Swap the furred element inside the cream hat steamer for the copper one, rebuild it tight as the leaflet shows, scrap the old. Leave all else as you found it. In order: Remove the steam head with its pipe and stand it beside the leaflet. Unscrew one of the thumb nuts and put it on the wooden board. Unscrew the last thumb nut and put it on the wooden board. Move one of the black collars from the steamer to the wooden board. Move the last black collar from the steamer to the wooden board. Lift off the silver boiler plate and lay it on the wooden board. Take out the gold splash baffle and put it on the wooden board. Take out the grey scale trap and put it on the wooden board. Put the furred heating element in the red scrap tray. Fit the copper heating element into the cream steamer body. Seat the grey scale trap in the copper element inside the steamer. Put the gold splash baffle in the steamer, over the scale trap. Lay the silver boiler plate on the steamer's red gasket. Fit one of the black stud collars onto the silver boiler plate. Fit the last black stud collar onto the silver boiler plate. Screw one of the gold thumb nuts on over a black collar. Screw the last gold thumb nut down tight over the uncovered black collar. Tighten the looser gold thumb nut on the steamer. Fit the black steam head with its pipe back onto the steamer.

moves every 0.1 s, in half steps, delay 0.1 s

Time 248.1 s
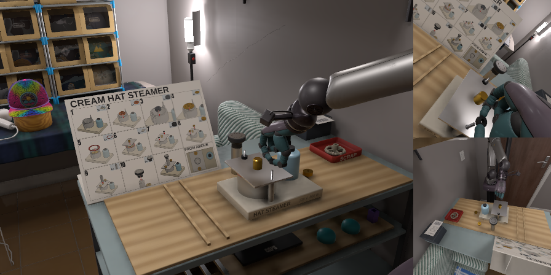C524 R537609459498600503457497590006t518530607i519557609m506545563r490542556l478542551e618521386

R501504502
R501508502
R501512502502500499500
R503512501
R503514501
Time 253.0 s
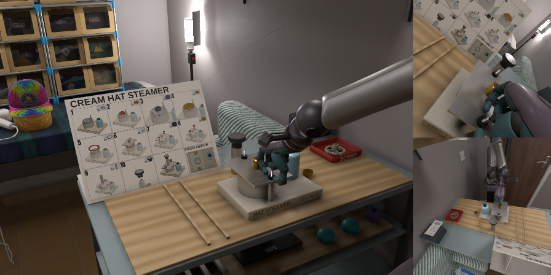C524 R537621460499600504457496590016t517525606i518567608m506544571r490541563l478540556e610522388

R502446499r500500502
R502438499i500499500
R502442499l501500501
R503454501
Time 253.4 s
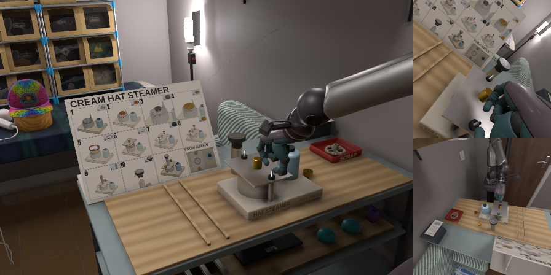C524 R537613460499600504457496590015t517526606i517568608m506543574r490540566l478540558e615522387

R502474499
R502488499l500499501
R502496499
hold
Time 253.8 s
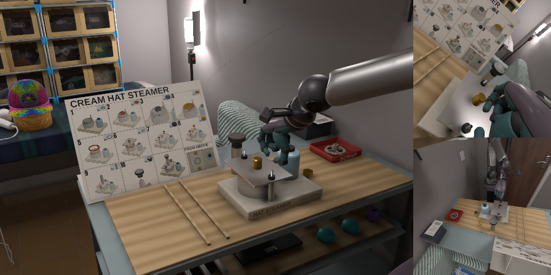C524 R537608460499600504457496590015t517526606i517567608m506543574r490540566l479540559e618521386

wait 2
Rt500499503i500503504m500500503
Rt501491512i500513514m499503518
Rt502476517i502527517m498518539
Rt498467513i505531511m499551546
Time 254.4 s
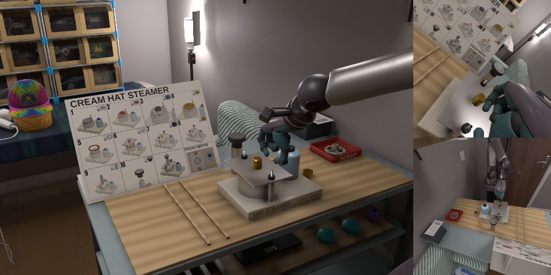C524 R537608460499600504457496590019t518524611i517572614m506543579r490540566l478539560e618521386

Rt498473506i505523503m501554533
Rt497485500i505511499m502542511
Rt498493498i503504499m502521500
Rt499497499
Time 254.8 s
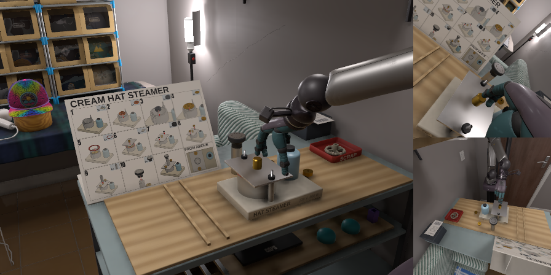C524 R537608460499600504457496590095t516491624i522604625m506597626r490540566l478539560e618521386

Rm500505500
hold
R503492501t500514501i500488501m500490500
R503470501t500517501i500484501m500487500
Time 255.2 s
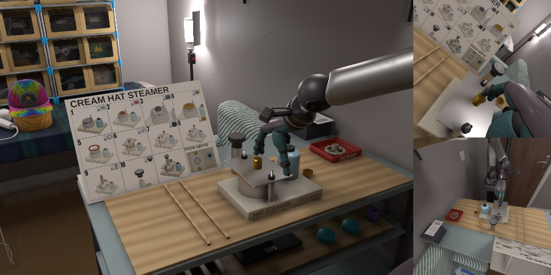C524 R537608460499600504457496590096t515488623i524605624m506606625r490540566l478539560e618521386

R503444507t500515501i500486501m500488500
R505414517t500512500i500488500m500488500
R508398534498500501500t500513500i500487500m500488500
R510394554t500512500i500488500m500488500
